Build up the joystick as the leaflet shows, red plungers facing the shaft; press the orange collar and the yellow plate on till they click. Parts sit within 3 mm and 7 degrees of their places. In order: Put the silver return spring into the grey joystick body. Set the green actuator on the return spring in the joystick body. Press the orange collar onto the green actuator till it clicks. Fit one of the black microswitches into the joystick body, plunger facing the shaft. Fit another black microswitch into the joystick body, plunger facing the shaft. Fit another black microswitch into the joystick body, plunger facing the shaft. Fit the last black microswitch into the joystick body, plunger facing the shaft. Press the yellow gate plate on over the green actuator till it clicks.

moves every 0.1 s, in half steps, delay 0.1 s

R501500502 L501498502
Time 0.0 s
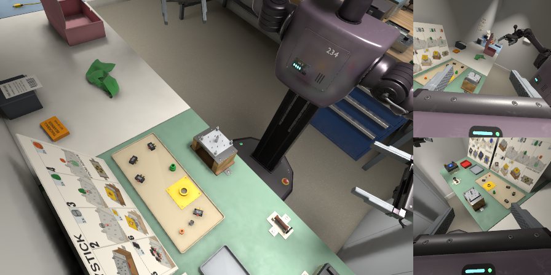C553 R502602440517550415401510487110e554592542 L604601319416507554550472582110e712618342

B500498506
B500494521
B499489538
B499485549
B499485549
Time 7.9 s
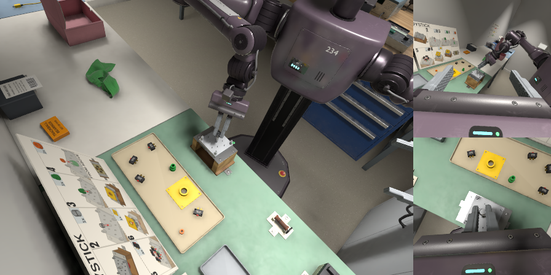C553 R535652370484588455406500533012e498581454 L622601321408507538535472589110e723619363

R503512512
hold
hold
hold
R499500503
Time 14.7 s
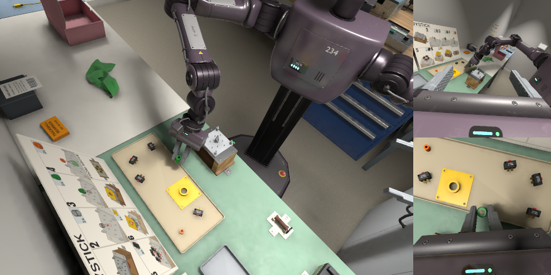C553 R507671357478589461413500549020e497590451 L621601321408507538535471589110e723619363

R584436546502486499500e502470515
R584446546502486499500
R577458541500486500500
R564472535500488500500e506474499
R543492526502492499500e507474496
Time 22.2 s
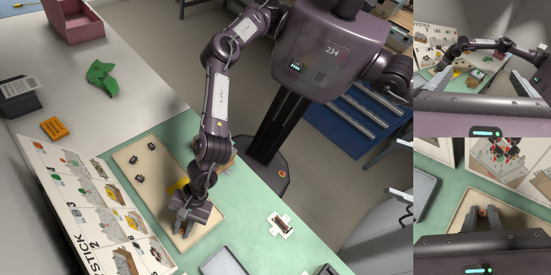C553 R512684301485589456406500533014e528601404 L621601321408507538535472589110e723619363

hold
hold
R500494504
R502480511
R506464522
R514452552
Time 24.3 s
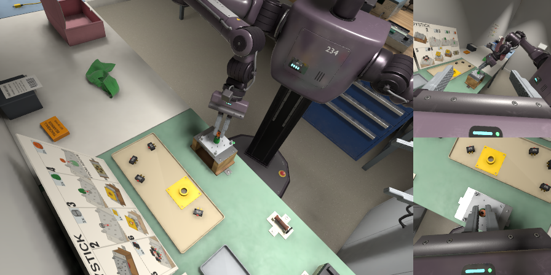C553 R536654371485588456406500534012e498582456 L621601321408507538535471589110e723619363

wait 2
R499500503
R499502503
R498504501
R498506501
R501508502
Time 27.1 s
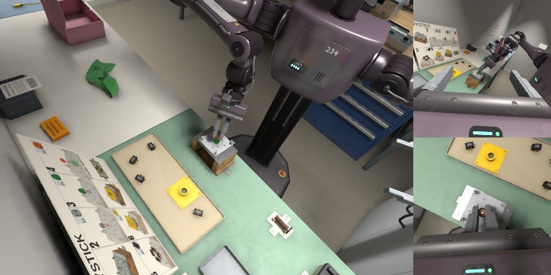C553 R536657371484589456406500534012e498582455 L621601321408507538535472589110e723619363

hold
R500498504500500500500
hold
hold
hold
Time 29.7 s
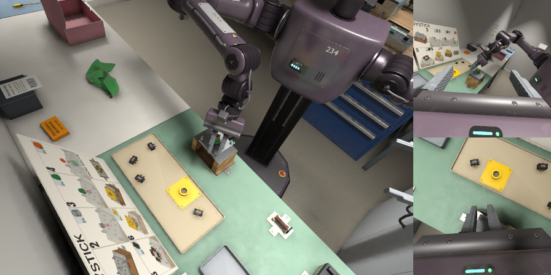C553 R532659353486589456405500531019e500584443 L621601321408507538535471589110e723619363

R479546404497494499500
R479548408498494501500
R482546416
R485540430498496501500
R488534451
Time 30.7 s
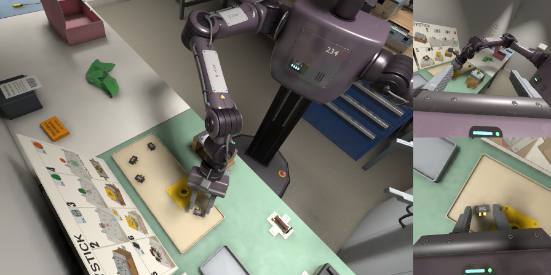C553 R524679318488588455403500525040e513595418 L621601321408507538535472589110e723619363

R501510502499498498500
R501520502
R498522504
R499516503500500500481
R501510502
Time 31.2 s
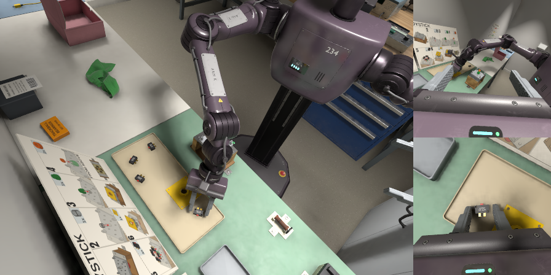C553 R524683318489588454403500524040e513597418 L621601321408507538535471589110e723619363

hold
hold
hold
hold
R499496505500498500493
R497482511500496500504
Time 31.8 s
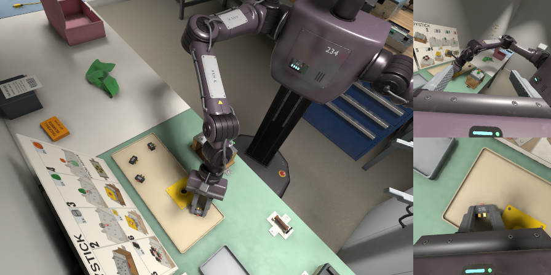C553 R525684318489588455403500524027e513598418 L621601321408507538535471589110e723619363

R493468520500492500500
R487456545500482500500
R481448571500470500500
R481444592500460500500e450462593
R489446601499454498500e457464601
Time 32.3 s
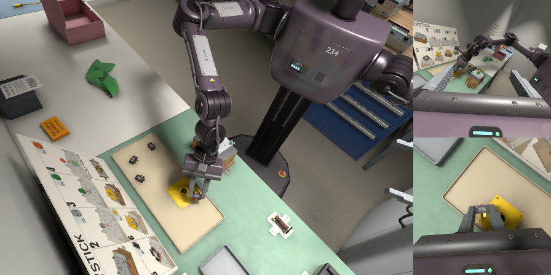C553 R521673329497588453400500506027e506592429 L621601321408507538535471589110e723619363

R500446604501454497500
R509446603502452499500
R519450605502452499500
R526454605502452499500
R534460603500452500500
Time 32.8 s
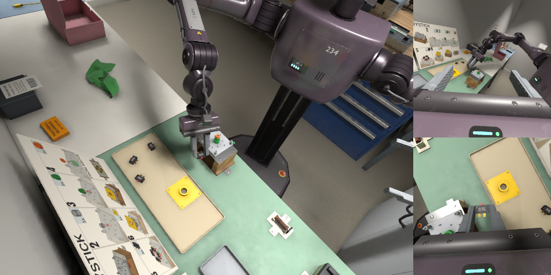C553 R523659358518588456407500463027e497584458 L621601321408507538535471589110e723619363

R540470597500456500500
R536494574502466499500
R528518549502476499500
R515530526502488499500
R505530509e500502496
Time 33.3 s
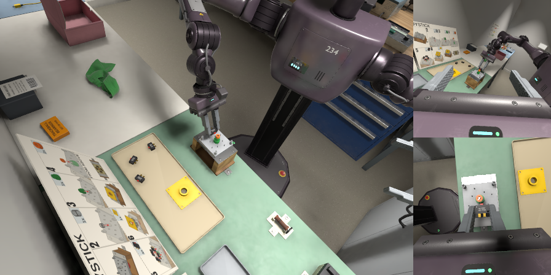C553 R532657377530588464424500435027e496586475 L621601321408507538535472589110e723618363

R499518503
R499504503
hold
hold
hold
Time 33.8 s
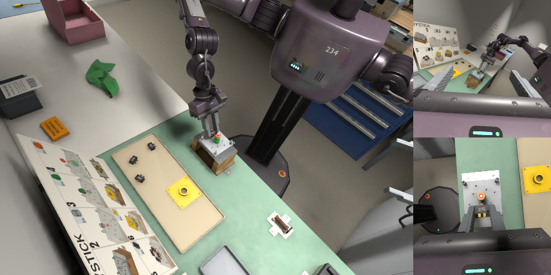C553 R532660377531588464424500435027e496586475 L621601321408507538535472589110e723619363

R498500501
R498502501
R501506502
R501508502
R499508503
R499508503
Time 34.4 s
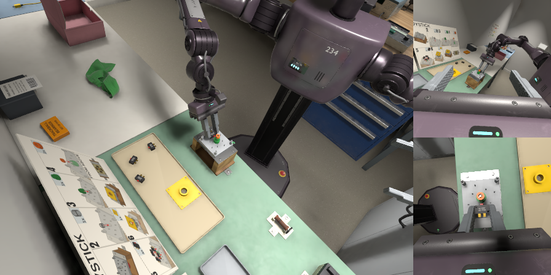C553 R532662377531588464424500435027e496587475 L621601321408507538535472589110e723619363

R499508503
R501506502
hold
hold
R500500504
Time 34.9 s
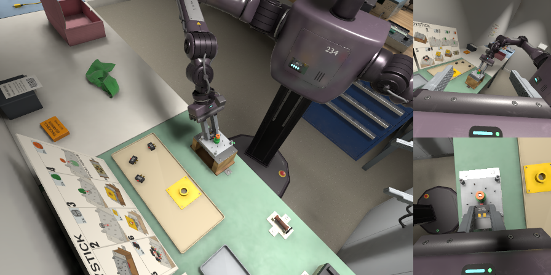C553 R532664377531588464424500435027e496587474 L621601321408507538535471589110e723619363

hold
R499500503500500500510
R499498503500500500506
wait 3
R501500502
R501496502
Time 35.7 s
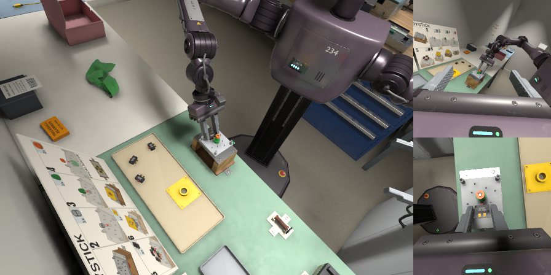C553 R532664377531588465424500435033e496587475 L621601321408507538535472589110e723619363

R497478502
R489460504501496502500
R449466508507490508500
R408482509512482514507
R385506501516478516500e504470447
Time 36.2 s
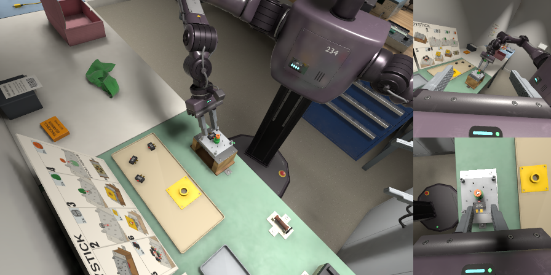C553 R527658378530590467426500432033e496585475 L622601321408507538535472589110e723619363

R379526494518476520500e507468424
R379536482516476521500e512474408
R385542472515476522500
R389546465516476523500
R394548457513476523500
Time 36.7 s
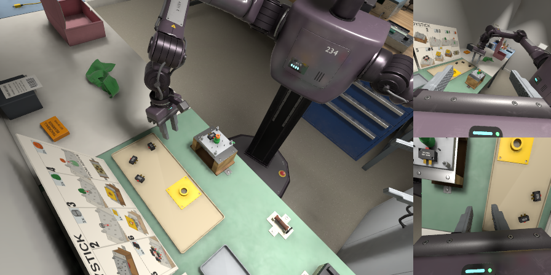C553 R495664374519597487443500418040e499578454 L621601321408507538535471589110e723619363

R406548453510480522500
R422546453508482518500
R445540460506486515500
R464532470503490512500
R482520485
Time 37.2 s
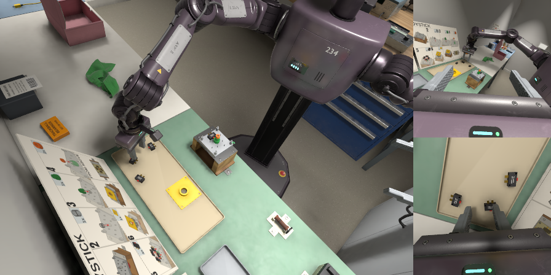C553 R471677362503600500459501409040e510586424 L621601321408507538535471589110e723619363

R495512499
hold
hold
hold
hold
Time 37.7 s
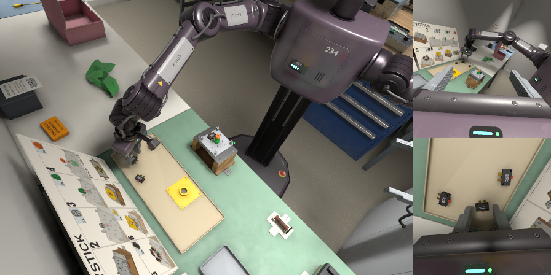C553 R469680359500600500461500408040e512589420 L621601321408507538535471589110e723619363

hold
R500500504
R501500506
hold
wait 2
R500512504
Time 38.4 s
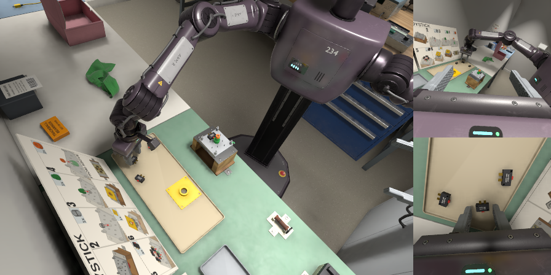C553 R469680360500600500461500408040e512589420 L621601321408507538535472589110e723619363

R500522504
R500524504
R499518503500500500481
R502510503
hold
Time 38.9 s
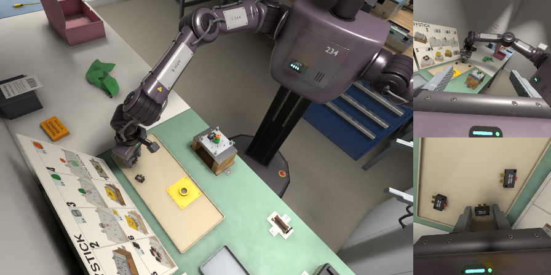C553 R469685360500600500461501408040e512592419 L621601321408507538535471589110e723619363

hold
hold
hold
R502496503500502500493
R507482505500508500504
R520468507498518501500
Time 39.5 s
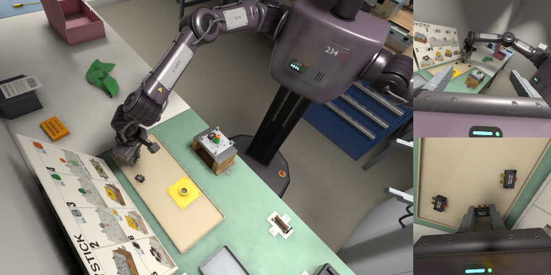C553 R469685359500600500459501409027e512593419 L621601321408507538535471589110e723619363

R542464513500538500500
R562462515500556500500
R571460515499564498500
R571462515499566498500
R571466515502566499500
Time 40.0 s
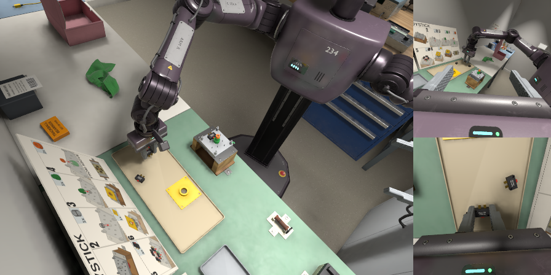C553 R483674362500600499423499436027e506584430 L621601321408507538535472589110e723619363

R570468513502566499500e496484516
R570468513500566500500e503468512
R570468513500566500500e506464510
R571470515499566498500e508466507
R570470513499566498500e511468503
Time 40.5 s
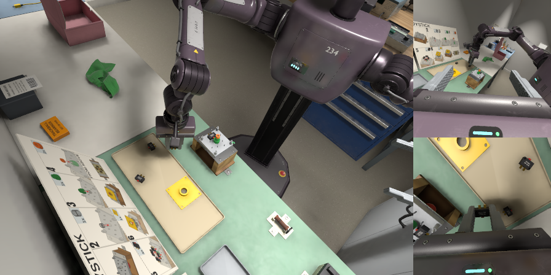C553 R503665365499600500400499494027e505578436 L622601321408507538535472589110e723619363

R570470513501566497500e510474501
R570472513502566499500e512474497
R570474513500566500500e514474496
R570476513500566500500e516472495
R561488513500560500500e511486491
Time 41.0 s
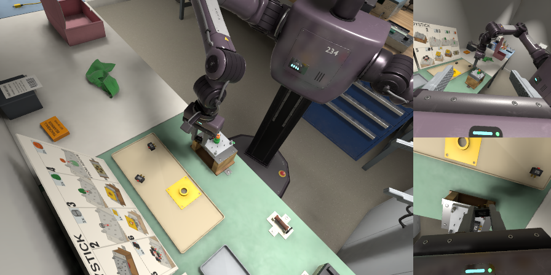C553 R523658367500600500416500554027e508569438 L621601321408507538535471589110e723619363

R547504510500548500500e503504489
R526520506499528498500e499514487
R507528505
R499518503
hold
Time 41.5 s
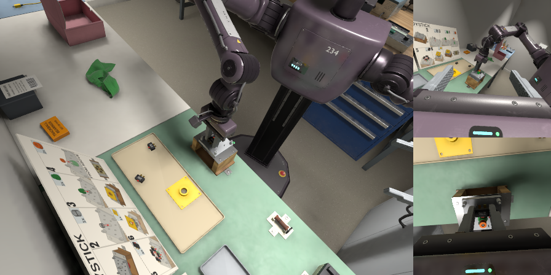C553 R531661369500600500435500576027e508569436 L621601321408507538535471589110e723619363

hold
hold
hold
R499500503
R498500501
R498500501
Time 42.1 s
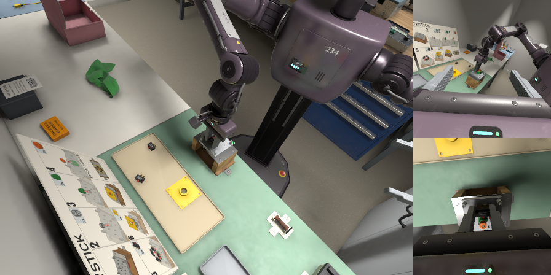C553 R531662369500600500435500576027e508570436 L621601321408507538535471589110e723619363

hold
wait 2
R499500503
R498502501
R498506501
R499508503
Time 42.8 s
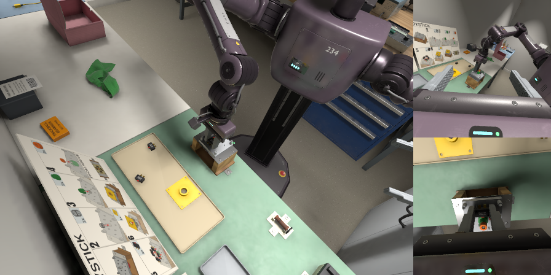C553 R531662368500600500435500576027e508570436 L621601321408507538535472589110e723619363

R499508503
R499506503
R499508503
R499508503
hold
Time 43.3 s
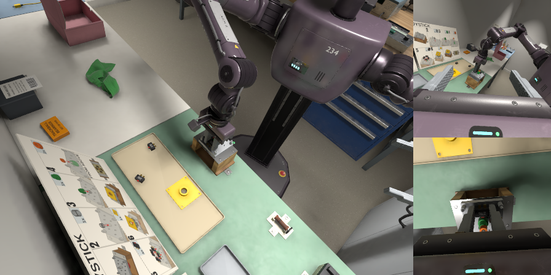C553 R531665368500600500435500576027e508571435 L622601321408507538535472589110e723619363

R499500503
hold
hold
R499500503500500500510
R499500503500500500506
hold
R499498503
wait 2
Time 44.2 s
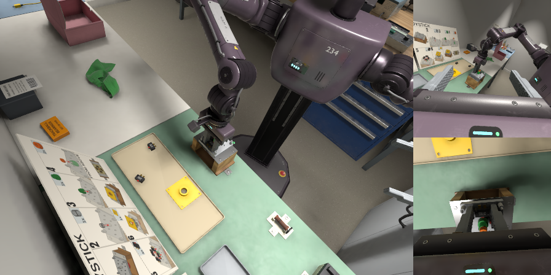C553 R531665368500600500435500576033e508571435 L621601321408507538535471589110e723619363

R498488501
R496470498500498500500
R478470478498494504500
R448486449494488506500
R421506430492482507507
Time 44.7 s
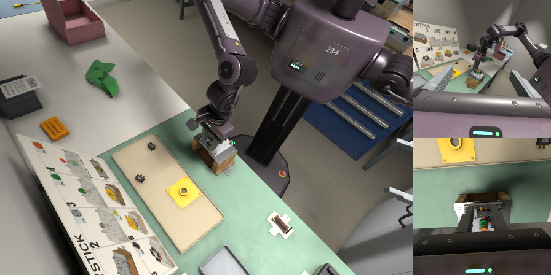C553 R527660364498600498432500574033e509569435 L622601321408507538535472589110e723619363

R406522429492480507500e520512458
R398532439491480508500
R392536449489478509500e502542471
R390538462489478509500e494552478
R393540474491480508500e492558482
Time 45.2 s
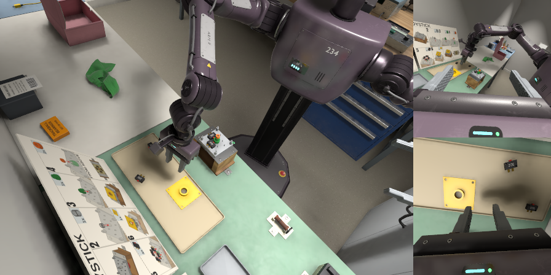C553 R500668346493599490419500559040e512575426 L621601321408507538535472589110e723619363

R400540484490484506500e490556487
R415538493491486505500e492552493
R437532502493490504500
R464528505497494502500
R482518506
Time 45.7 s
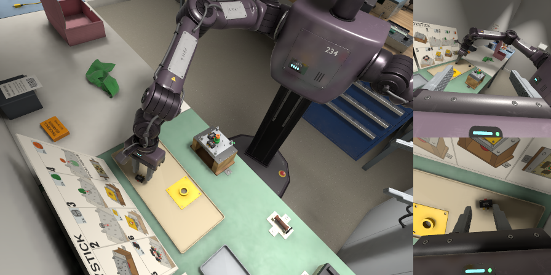C553 R478678343491598482412500548040e509587424 L621601321408507538535471589110e723619363

R495506503498498501500
hold
R500500504
hold
hold
hold
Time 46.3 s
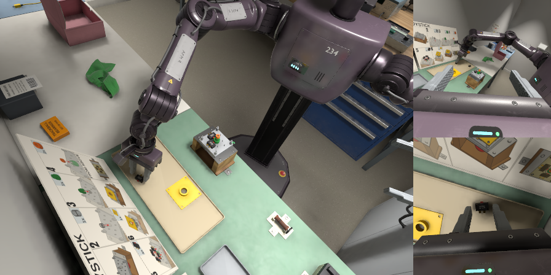C553 R476680343491598482412500547040e509589424 L621601321408507538535471589110e723619363

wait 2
R503510505
R503520505
R500522504
R499516503498500501481
R500510504
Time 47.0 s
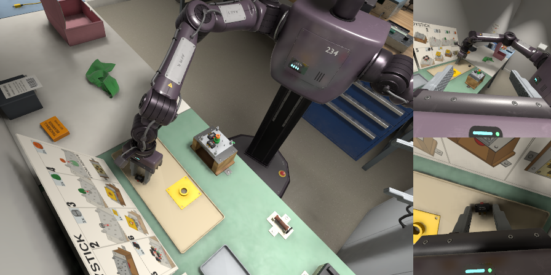C553 R477684343491598482412500547040e509591424 L621601321408507538535471589110e723619363

hold
hold
hold
hold
R501496502500502500500
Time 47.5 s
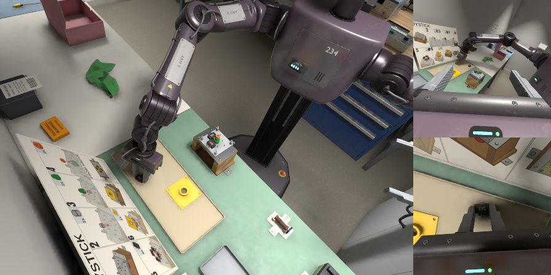C553 R477685344490598481412500547027e509592424 L621601321408507538535472589110e723619363

R507482505500506500493
R518466511500516500504
R539456519500536500500
R560450528500554500500
R571450531502562499500
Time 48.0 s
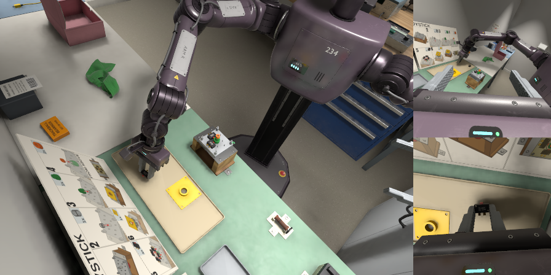C553 R483677346486598483423500564027e507588427 L621601321408507538535472589110e723619363

R572452532502564499500e505474501
R574454531502566499500e515462494
R574456531500566500500e524452486
R574460531500566500500e533446481
R575460533501566497500e538444478
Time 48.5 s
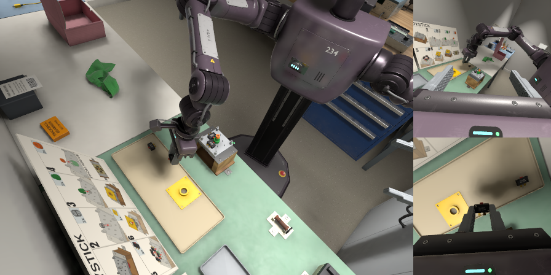C553 R503664354479598494474501597027e509578429 L621601321408507538535471589110e723619363

R575462533501566497500e541446479
R575466533500566500500e546448480
R575468533502568499500e549452481
R574470531502568499500e547456485
R575476530500566500500e546460487
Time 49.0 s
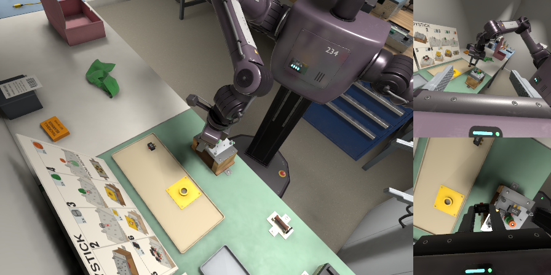C553 R524655362481598508537500593027e520562425 L622601321408507538535471589110e723619363

R575488530499564498500e540468489
R559512526499552498500e520494486
R541534518500536500500
R519540510502518499500
R505534504499506498500
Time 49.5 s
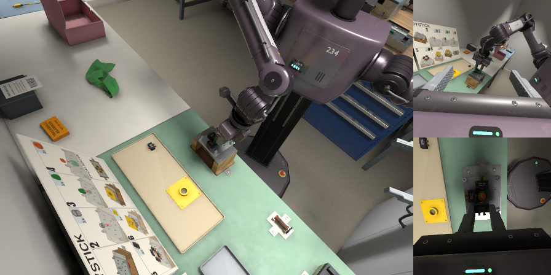C553 R540657368486598516575500566027e527558422 L622601321408507538535472589110e723619363

R500520504
hold
R502498503500500500500
hold
hold
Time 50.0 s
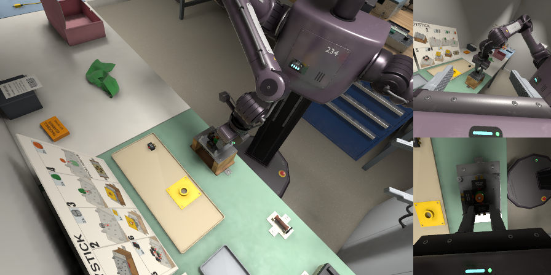C553 R541661368487598516576500565027e526560421 L622601321408507538535472589110e723619363

R498500501
R500502500
R500506500
R499508503
R499508503
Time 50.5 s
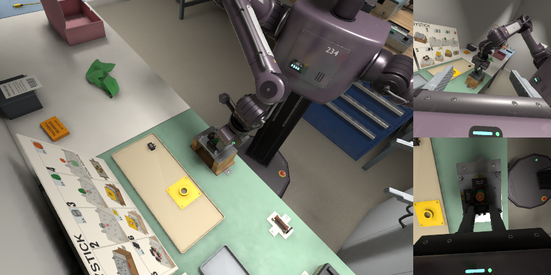C553 R541662367487598516576500565027e526561420 L621601321408507538535472589110e723619363

R499506503
R499506503
R499508503
hold
hold
